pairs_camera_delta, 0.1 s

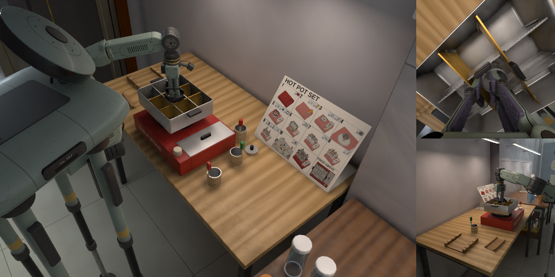R -142 -199 1489, 0 73 68, -3 68 -73, 16. Base. Camera 1080, 0 -73 -68

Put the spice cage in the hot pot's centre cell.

position x=+0 y=+5 z=+5 rotation rx=+0.0 ry=+0.1 rz=+0.0 grip=-5
